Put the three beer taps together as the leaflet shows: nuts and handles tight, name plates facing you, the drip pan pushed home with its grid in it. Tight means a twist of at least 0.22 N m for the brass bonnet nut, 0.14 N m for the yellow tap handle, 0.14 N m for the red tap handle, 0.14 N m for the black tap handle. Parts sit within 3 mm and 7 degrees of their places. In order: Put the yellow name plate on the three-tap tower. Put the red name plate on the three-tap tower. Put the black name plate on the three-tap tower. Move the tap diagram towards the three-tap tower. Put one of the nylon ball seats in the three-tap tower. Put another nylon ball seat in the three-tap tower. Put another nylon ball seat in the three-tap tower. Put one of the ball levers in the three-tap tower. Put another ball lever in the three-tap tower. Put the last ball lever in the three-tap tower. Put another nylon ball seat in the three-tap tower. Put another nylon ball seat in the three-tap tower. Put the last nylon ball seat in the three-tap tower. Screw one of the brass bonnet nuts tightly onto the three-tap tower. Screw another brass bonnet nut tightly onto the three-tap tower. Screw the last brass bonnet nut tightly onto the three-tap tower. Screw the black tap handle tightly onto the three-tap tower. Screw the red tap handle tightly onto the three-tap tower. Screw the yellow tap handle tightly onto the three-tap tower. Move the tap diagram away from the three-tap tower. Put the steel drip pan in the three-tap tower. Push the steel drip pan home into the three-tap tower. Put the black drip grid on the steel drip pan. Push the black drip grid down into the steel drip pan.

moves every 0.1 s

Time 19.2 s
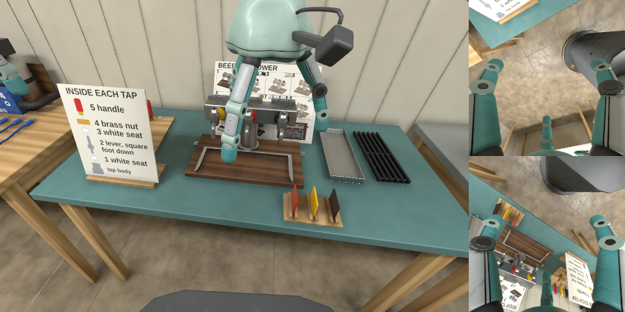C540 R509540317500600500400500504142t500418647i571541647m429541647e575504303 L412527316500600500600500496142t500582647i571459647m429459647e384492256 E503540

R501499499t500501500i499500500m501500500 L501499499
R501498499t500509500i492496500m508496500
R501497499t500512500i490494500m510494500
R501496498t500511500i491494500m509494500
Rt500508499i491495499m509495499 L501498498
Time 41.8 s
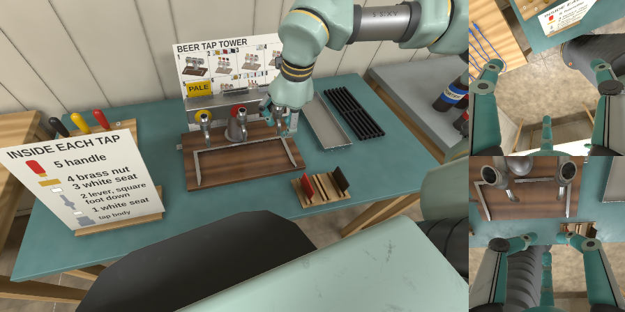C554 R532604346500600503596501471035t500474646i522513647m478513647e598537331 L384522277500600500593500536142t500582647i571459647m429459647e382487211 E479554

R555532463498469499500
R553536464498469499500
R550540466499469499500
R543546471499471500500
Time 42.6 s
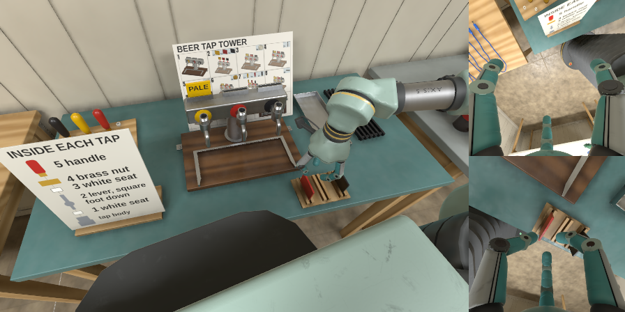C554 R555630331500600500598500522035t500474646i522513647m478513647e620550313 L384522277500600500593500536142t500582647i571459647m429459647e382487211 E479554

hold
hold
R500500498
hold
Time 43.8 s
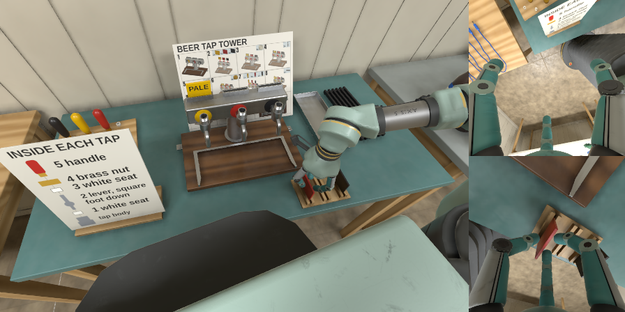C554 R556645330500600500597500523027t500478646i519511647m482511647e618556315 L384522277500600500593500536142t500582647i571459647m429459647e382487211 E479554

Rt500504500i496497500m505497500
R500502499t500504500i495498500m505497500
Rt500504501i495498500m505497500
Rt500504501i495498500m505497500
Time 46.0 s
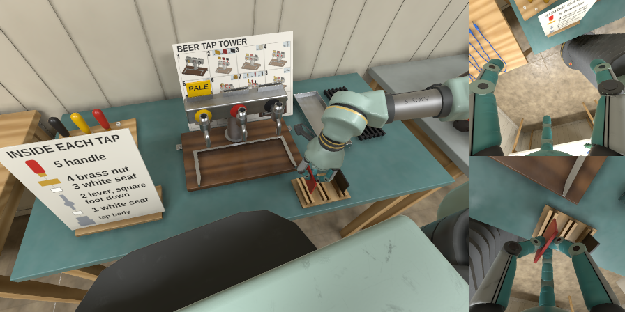C554 R555634331499600500599500511000t500489647i506504646m495504646e619552314 L384521277500600500593500536142t500582647i571459647m429459647e382486211 E479554

R485434515500528500500
R480436521500530499500
R475440526499531499500
R470444531499531500500
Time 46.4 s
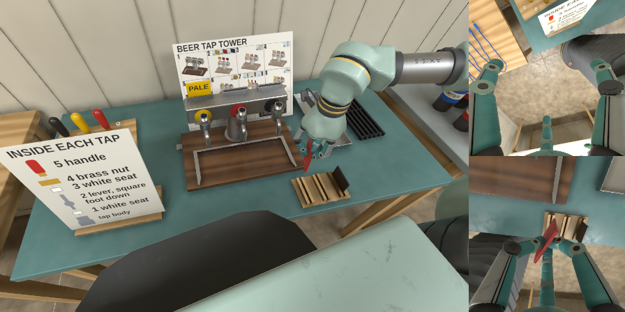C554 R548614338500600500598500479000t500489647i506504646m495504646e616546317 L384521277500600500593500536142t500582647i571459647m429459647e382486211 E479554

R467448534500531500500
R464453538500530500500
R461457540500530500500
R459462543500530500500
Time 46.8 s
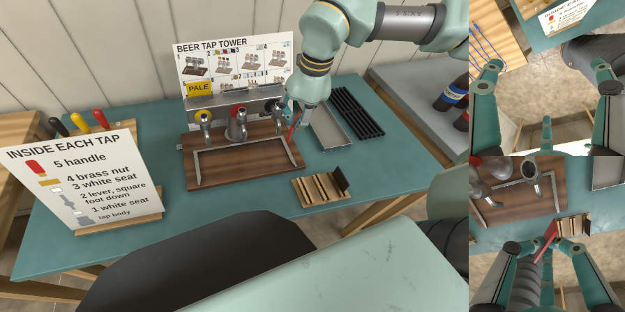C554 R537600350500600500585500448000t500489647i506504646m495504646e605539326 L384521277500600500593500536142t500582647i571459647m429459647e382486211 E479554

R457466545500531500500e449478530
R456470546501531500500e445481529
R455473547501531500500
R455478548501531500500
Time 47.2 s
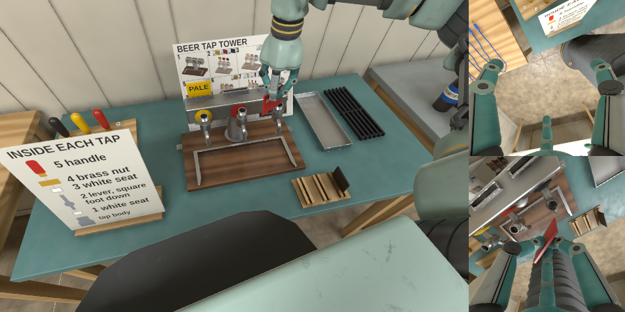C554 R523591365500600499563500422000t500489647i506504646m495504646e589533335 L384522277500600500593500536142t500582647i571459647m429459647e382487211 E479554

R454481549501531500500
R453486550501531500500
R454490549501530500500
R459497544501524500500
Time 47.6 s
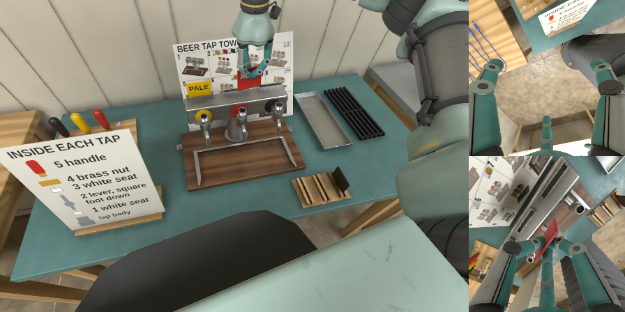C554 R508587381500600499534499406000t500489647i506504646m495504646e570530341 L385522277500600500593500536142t500582647i571459647m429459647e383487210 E479554

R466503536501517500500
R478512524501510500500
R488518513
R497515505
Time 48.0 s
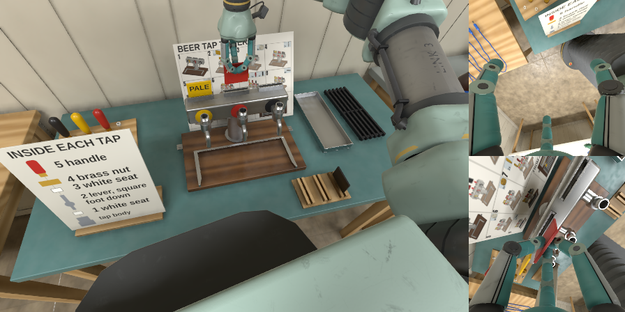C554 R501591389501600499522499403000t500489647i506504646m495504646e556532344 L385522277500600500593500536142t500582647i571459647m429459647e383487210 E479554

hold
hold
R501500499
hold
hold
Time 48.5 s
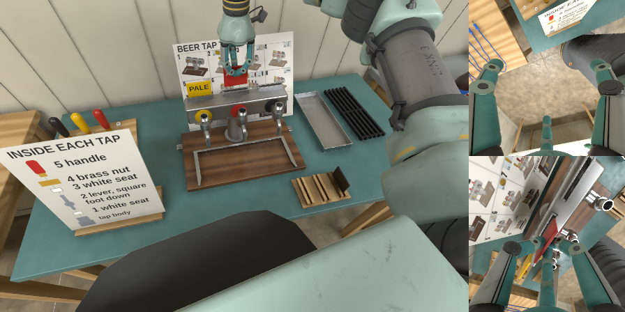C554 R501592389500600500522500403000t500489647i506504646m495504646e555534344 L385522277500600500593500536142t500582647i571459647m429459647e383487210 E479554

R502503498502500506500
R504506498503501512500
R506510497503501513500
R506512498502501510500
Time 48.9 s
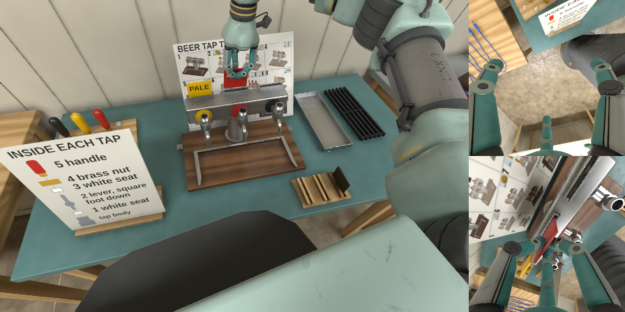C554 R501594389490599503522505402000t500489647i506504646m495504646e562537344 L385522277500600500593500536142t500582647i571459647m429459647e383487210 E479554

R506510499
R507507500
R505503500501500498500
R503502499501500495500
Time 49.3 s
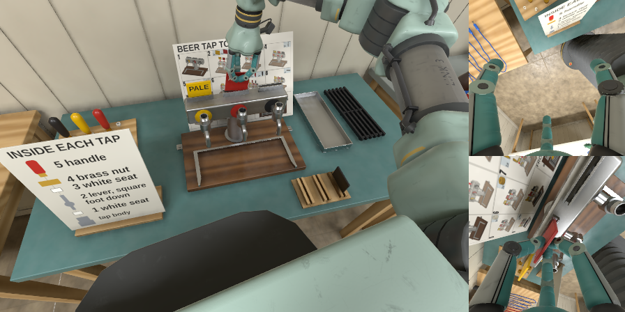C554 R502597389488599503521506402000t500489647i505504646m495504646e566540344 L385522277500600500593500536142t500582647i571459647m429459647e383487210 E479554

R499502498502500491500
R497503498502500490500
R496506498502500492500
R496507498
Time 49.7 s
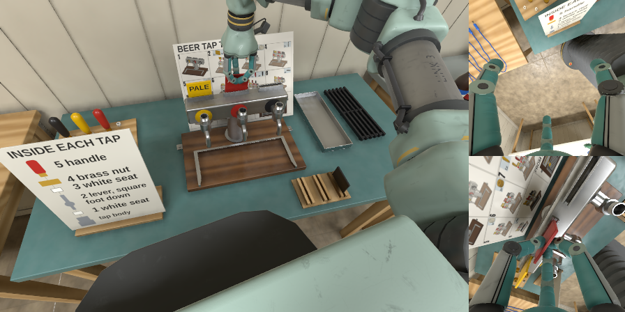C554 R502599389498600505522506403000t500489647i506504646m495504646e561539344 L385522277500600500593500536142t500582647i571459647m429459647e383487210 E479554

R498506498
hold
hold
hold
R501499499
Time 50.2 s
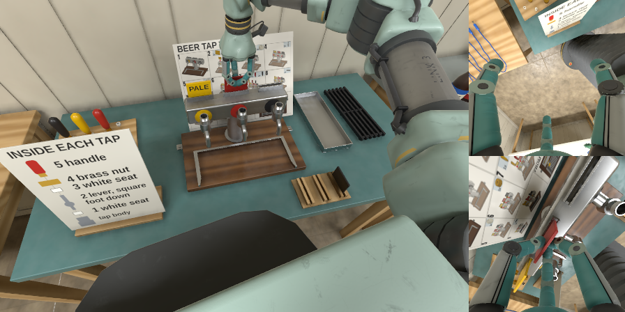C554 R501600388499600506522506403000t500489647i506504646m495504646e560539344 L385522277500600500593500536142t500582647i571459647m429459647e383487210 E479554

hold
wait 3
R502499499
hold
hold
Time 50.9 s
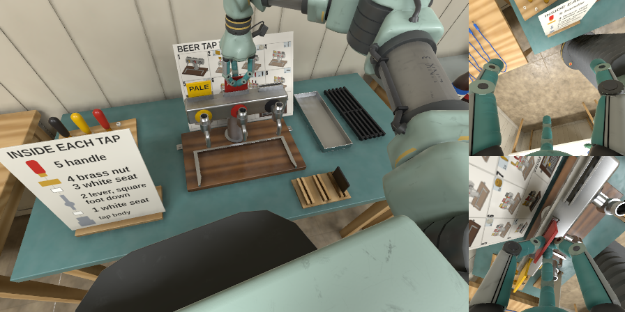C554 R501600389499600506522506403000t500489647i506504646m495504646e560539344 L385522277500600500593500536142t500582647i571459647m429459647e383487210 E479554

Rt500510495i489493493m512493493
Rt500499500i499500500m501500500
Rt500498500i501501500m499501500
Rt500498500i502501500m498501500
Rt500497499i503501499m497501499
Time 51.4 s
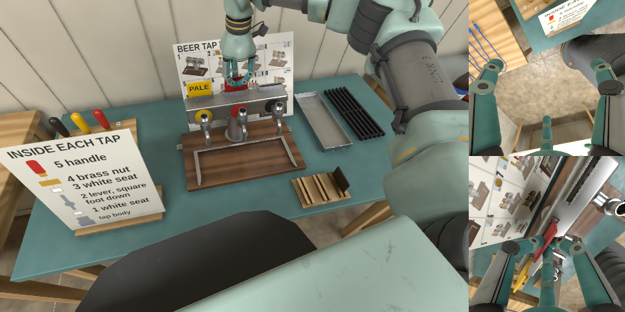C554 R501600389499600506522506403005t500486647i507506647m493506647e560539344 L385522277500600500593500536142t500582647i571459647m429459647e383487210 E479554

Rt500493499i508504499m492504499
Rt500492499i509504500m491504500
Rt500496500
Rm495502501
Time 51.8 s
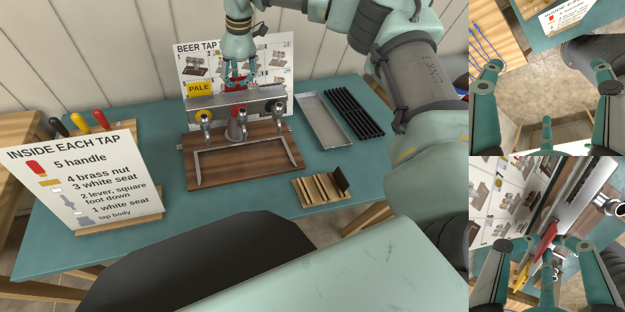C554 R501600389499600506522506403021t500479646i515509646m485509646e560540344 L385522277500600500593500536142t500582647i571459647m429459647e383487210 E479554

hold
R501492499t500501500
R501480499
R505471496500498500500t500494500i506503500m494503500
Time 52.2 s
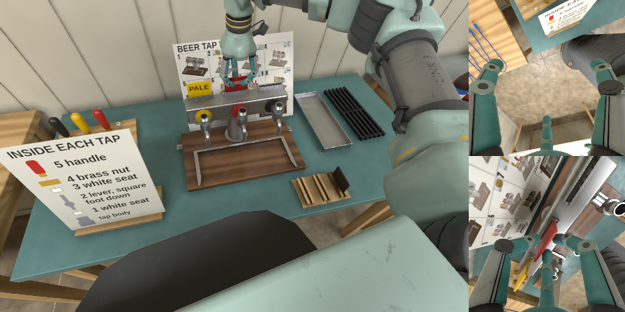C554 R501599389499600506522506403023t500480646i517510646m483510647e560539344 L385522277500600500593500536142t500582647i571459647m429459647e383487210 E479554

R512469491500495499500t500494500
R524477483500489499500
R539487474499481499500
R551497467499474499500
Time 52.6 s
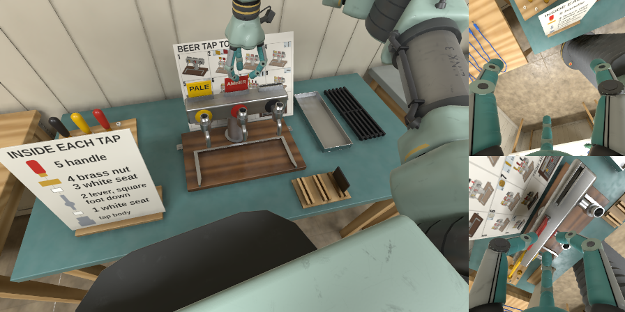C554 R507591385499600506531506405035t500474646i522513646m478513647e567533342 L385522277500600500593500536142t500582647i571459647m429459647e383487210 E479554

R558506463499470498500
R560511461499469498500
R560515461499468498500
R559518461498468498500
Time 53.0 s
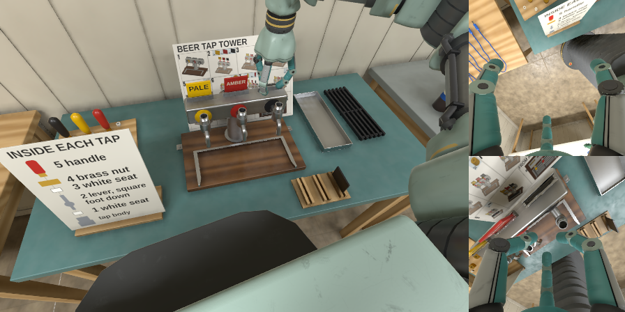C554 R525594373499600505560504420036t500474646i523513647m477513647e587534336 L385522277500600500593500536142t500582647i571459647m429459647e382487210 E479554

R558520461498468498500
R557521462498468499500
R557523462499468499500
R557525462499468499500
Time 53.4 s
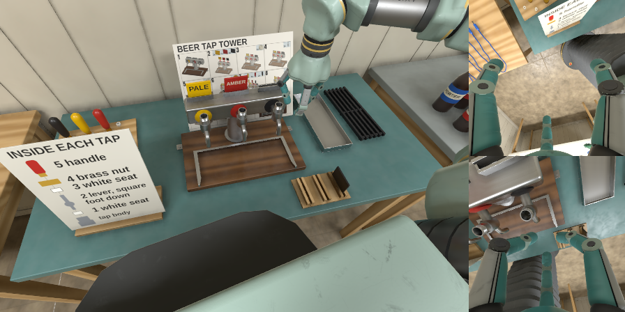C554 R543601362499600503584502446036t500474646i523513647m477513647e605538326 L384522277500600500593500536142t500582647i571459647m429459647e382487211 E479554

R556526462499468499500
R556527462498468499500
R555529463498468499500
R554531464499468499500
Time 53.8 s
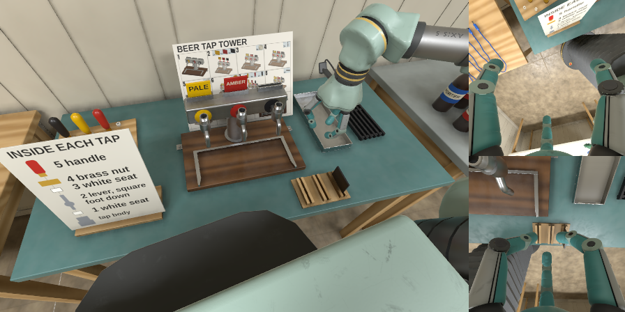C554 R561609351499600502598501479036t500474646i523513647m477513647e620544312 L384522277500600500593500536142t500582647i571459647m429459647e382487211 E479554

R552534464499468499500
R549537466499470499500
R544541469499473499500
R534540476499479500500
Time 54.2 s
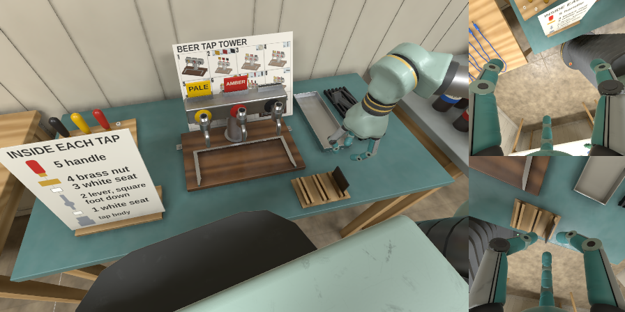C554 R577621340500600501599500512036t500474646i523513647m477513647e631550296 L384522277500600500593500536142t500582647i571459647m429459647e382487211 E479554

R522538485
R510529492
hold
hold
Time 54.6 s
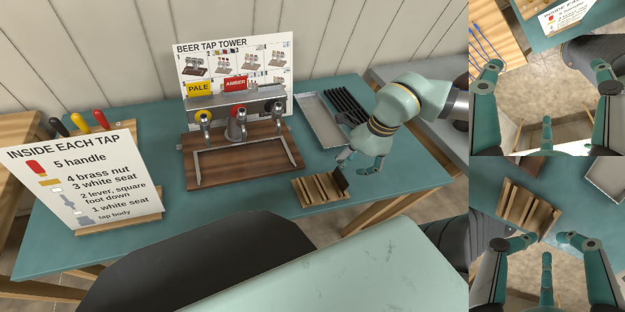C554 R582632337500600500597501523036t500474646i523513647m477513647e633552292 L384522278500600500593500536142t500582647i571459647m429459647e382487211 E479554

R500501499
hold
hold
hold
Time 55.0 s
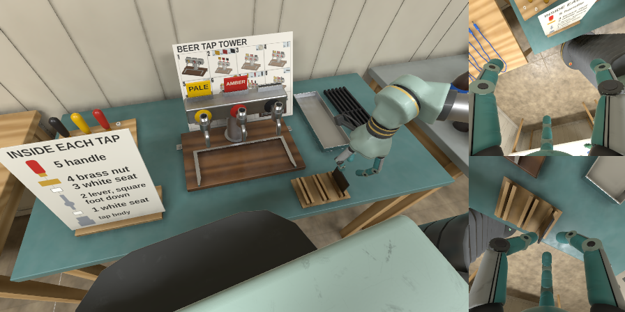C554 R582632337500600500597500523036t500474646i523513647m477513647e633553292 L384522277500600500593500536142t500582647i571459647m429459647e382487211 E479554

hold
R499498499
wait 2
R499509499
R499520498
R500530498
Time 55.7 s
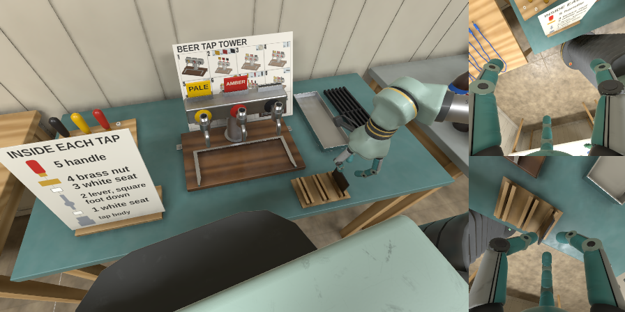C554 R582635337500600500597500523036t500474646i523513647m477513647e632553293 L384522277500600500593500536142t500582647i571459647m429459647e382487211 E479554

R500533498t500504500i496498500m504498500
R500531498t500505500m505497500
R500526499i496498500
R499517499t500505500i496498500m505497500
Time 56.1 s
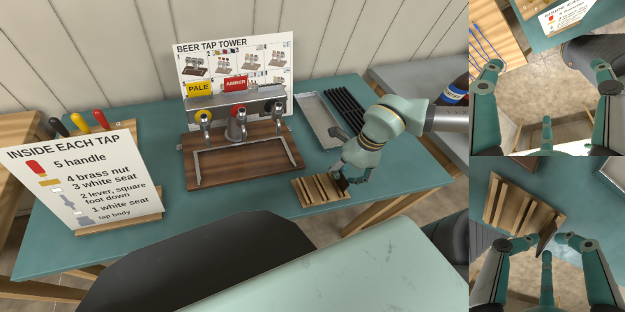C554 R582645336500600500597500522028t500478646i519511647m481511647e630553297 L384522277500600500593500536142t500582647i571459647m429459647e382487211 E479554

R500508499t500505500i496498500m505497500
Rt500505500i496498500m505497500
Rt500505500i496497500m505497500
Rt500505500i496497500m505497500
